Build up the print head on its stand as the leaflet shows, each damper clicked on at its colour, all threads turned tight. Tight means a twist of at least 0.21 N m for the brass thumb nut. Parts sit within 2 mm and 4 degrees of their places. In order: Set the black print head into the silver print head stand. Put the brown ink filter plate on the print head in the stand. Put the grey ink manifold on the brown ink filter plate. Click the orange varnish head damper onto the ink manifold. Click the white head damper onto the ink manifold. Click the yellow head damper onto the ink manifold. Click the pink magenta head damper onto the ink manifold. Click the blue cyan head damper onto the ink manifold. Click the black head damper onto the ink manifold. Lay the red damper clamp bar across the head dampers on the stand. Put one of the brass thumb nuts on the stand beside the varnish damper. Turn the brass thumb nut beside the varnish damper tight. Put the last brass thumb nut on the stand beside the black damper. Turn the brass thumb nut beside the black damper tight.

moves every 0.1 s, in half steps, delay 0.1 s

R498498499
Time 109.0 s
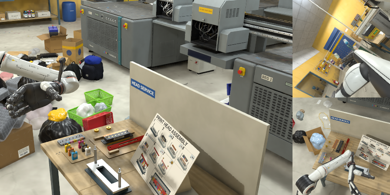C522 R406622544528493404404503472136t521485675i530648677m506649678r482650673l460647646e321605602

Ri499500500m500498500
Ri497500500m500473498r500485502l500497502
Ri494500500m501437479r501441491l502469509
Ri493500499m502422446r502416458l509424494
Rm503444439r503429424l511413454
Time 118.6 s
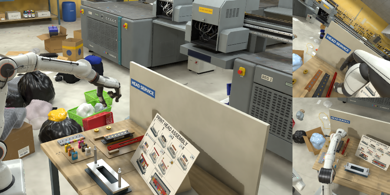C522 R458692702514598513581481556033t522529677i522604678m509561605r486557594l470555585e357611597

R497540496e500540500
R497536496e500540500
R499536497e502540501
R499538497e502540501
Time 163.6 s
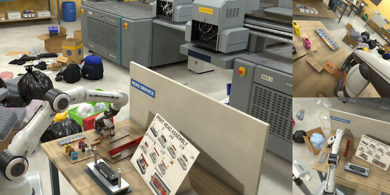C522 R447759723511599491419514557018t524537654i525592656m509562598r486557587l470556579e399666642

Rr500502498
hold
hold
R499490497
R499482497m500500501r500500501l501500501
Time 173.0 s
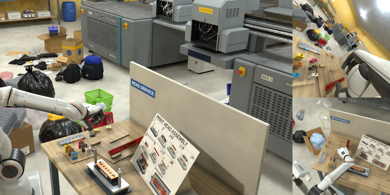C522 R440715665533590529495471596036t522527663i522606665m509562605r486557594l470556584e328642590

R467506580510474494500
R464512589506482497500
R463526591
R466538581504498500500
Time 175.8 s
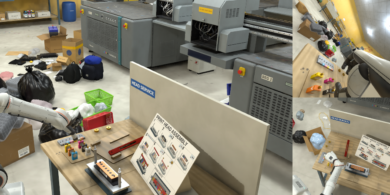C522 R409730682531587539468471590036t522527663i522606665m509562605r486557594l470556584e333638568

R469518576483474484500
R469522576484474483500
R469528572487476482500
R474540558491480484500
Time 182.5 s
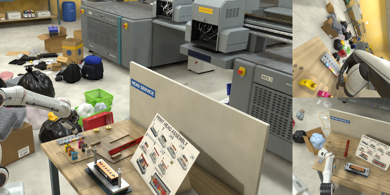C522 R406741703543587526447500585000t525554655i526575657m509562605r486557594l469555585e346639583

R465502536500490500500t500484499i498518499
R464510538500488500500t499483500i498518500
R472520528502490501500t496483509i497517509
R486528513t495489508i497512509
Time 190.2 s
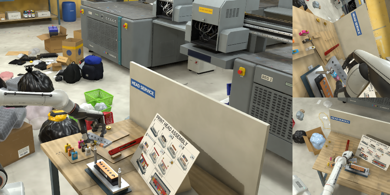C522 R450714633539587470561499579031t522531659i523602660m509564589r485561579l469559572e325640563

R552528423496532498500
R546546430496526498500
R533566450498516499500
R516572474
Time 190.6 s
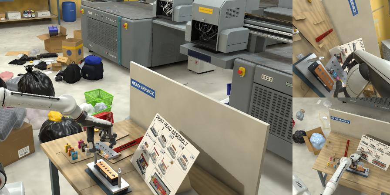C522 R461720616530587461579500562031t522531659i523602660m509564589r485561579l469559572e330639568

R504562488497502496500
R499542497
R497522501
hold
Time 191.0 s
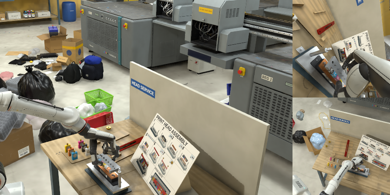C522 R463733613530586460581500559031t522531659i523602660m509564589r485561579l469559572e334638571

hold
hold
hold
R500500500
R498504499501500503500
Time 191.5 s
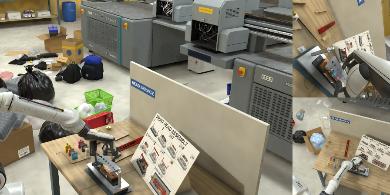C522 R463734613530586459581500559031t522531659i523602660m509564589r485561579l469559572e334638571

R497508501
R497508501501500503500
R497508501
R498508499
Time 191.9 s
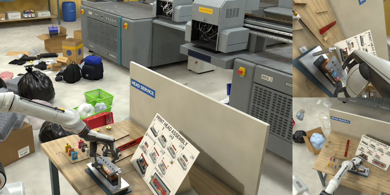C522 R462736613529587460581501559031t522531659i523602660m509564589r485561579l469559572e335638571

R498510499
R498508499t502512497
R498508499
R499510497
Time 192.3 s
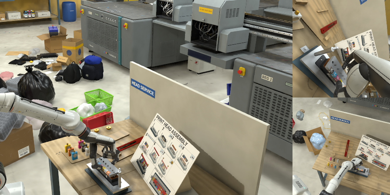C522 R462739613529587460581501559031t523531659i523602660m509564589r485561579l469559572e336638572

R501510498
R498510499
R498508499
R498508499
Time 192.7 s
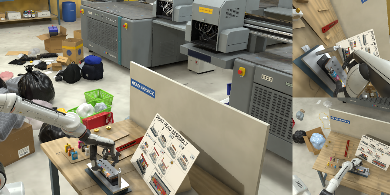C522 R462741613528587460580501559031t523531659i523602660m509564589r485561579l469559572e337638572

R498506499
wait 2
Rt502511499i501491500
Rt503502508i499503510m500499502r500500501
Rt500485517i497527518m500498507r500499502l501499502
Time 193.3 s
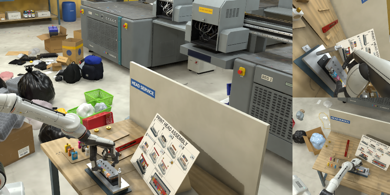C522 R462742613529587460581501559031t522531658i523602660m509564589r485561579l469559572e337638572

Rt499468518i498542514m500500510r500499506l502497504
Rt498462510i500537505m500498511r500499508l501497508
R501498498t501469500i502516500m500499510r500498506l501498509
Rt500484497i502504500r500499503l500499507
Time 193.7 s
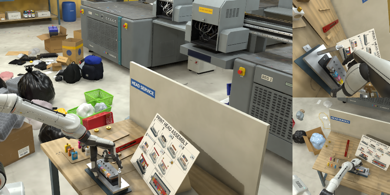C522 R462742613528587460580501559080t522501678i520642677m509563599r486560585l470557577e338638573

Ri501502500r500500503l501499503
Rr500500503l500500502
Rr500500503
Rt500499500r500500503
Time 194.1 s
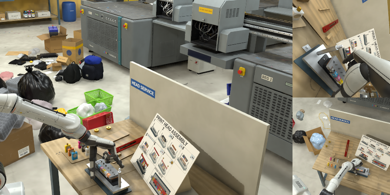C522 R462742613529587460581501559098t522485675i522647677m509562606r486559590l470555584e338638573

Rt500505501i500495501r500499503
R497482501t500511501i500488501l501500500
R494456503t500516501i500483501r500499501
R477446522t499513500i499486500
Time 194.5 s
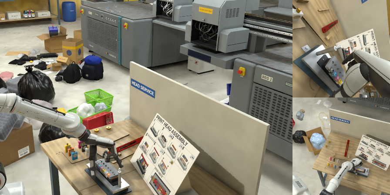C522 R462739613529587460581501559086t522493677i522638678m509562606r486558594l470556585e337638572

R453454545t499512500i499487500
R436462561501500503500t500513500i500487500
R425472569t500514500i500487500
R422480574501502503500t500512500i500487500
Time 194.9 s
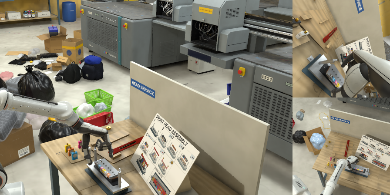C522 R451730624529587461580500559060t521510677i521620678m509562606r486557594l470556585e331639568

R421486576t500510500i500487500
R421490576503500504500t500510500i500488500
R422494574503500504500t500509500i500489500
R419496575503502504500t500509500i500496500
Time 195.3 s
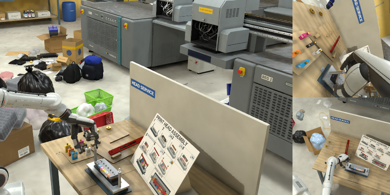C522 R434727641528588462581500559038t521523677i521604678m509562606r486557594l470556585e331639563

R419500575t500509500i500496500
R421506576503500504500t501504499i501494499m500500499r500500499
R421514576t500499500i500500501m499500500r500499500
R430522567t500502500i500499500
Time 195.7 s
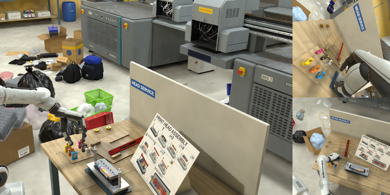C522 R416727657528588463581499558026t522532676i522598677m509561605r486557593l470556584e335638566

R445532552t501512498i501491498m500500498r500500498l500500498
R468538531503502504500t499500500i500499500m500500499r500500499l500500499
R487540511t499500500i499500500m500500501r500501500l500500501
R497528501501500503500t499496501i499505501
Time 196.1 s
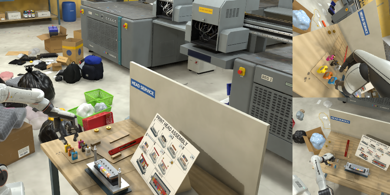C522 R406734667527589463582499558021t522536676i522596677m509561604r486557592l469556583e339638574

R499510497r500500501
hold
hold
R501500498
hold
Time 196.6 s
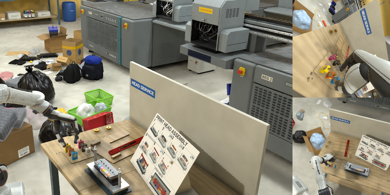C522 R406737668526589463582500558025t521534676i522599678m509561606r486557594l469556585e339638576

hold
R500512500
R502528501
R502538501500498500500
R500540500
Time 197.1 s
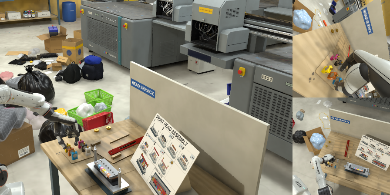C522 R406741668526589463581500558025t521534676i522599678m509561606r486557594l469556585e340638578

R500536500
R501530498
R499516497
R499506497
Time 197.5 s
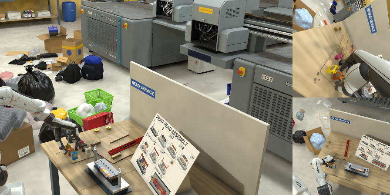C522 R406749668526589463581500558025t521534676i522599678m509561606r486557594l469556585e341639582

hold
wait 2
Rt500505500i499496500
hold
Ri500496500
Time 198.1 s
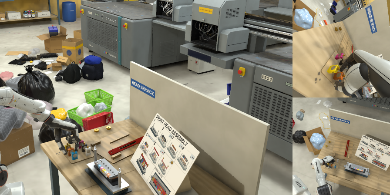C522 R406749668527589463581500559022t521536676i521597678m509561606r486557594l469556585e341639582

Rt500503500i500495500
Rt500503500i500495500
Rt500503500i500495500
Rt500503500i500495500
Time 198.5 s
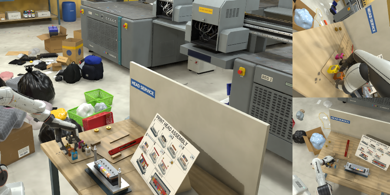C522 R406749668527589463581500559015t521541676i522592678m509561605r486557594l469556585e341639582

Rt500503500i500494500
Ri500495499l501500499
Rt501513496i502486495m500501497r500501497l501500497
Rt502523493i504477492m500499495r500500496l501501496
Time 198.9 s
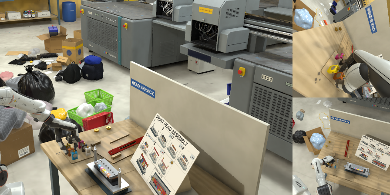C522 R406749668527589463581500559013t521541677i522589679m509561605r486557594l470556585e341639582

Rt502527491i504475491m500500495r500500496
R501492498t502527491i504475491m500500495r500500496l501501496
R501480498m500500495r500500496
R501462498r500500496l501501497
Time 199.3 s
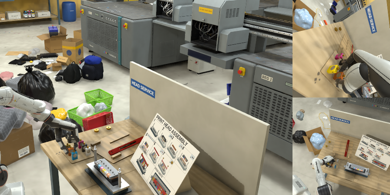C522 R406748668527589463581500559010t521543676i522588678m509562599r486557588l470557580e341639582

R502446496m500500496r500501496l500501497
R511432488m500500496r500501496l500501497
R523420474
R537416461m500500496r499501496l500501497
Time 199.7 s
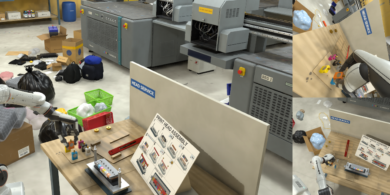C522 R408736667527589464581500559010t521543676i522588678m509562594r486558583l470558576e339638576

R550422449
R558434442t503526492m500501497r499502498l500501497
R562442435
R566450431m500502498r500502499
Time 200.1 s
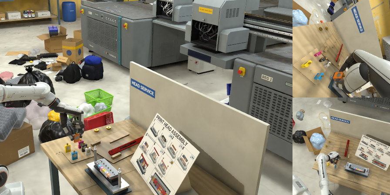C522 R419719655526589464581500559011t521543676i522588678m509562590r486559580l469559573e335639565

R566458431499498497500
R569466430
R571470427
R571476427
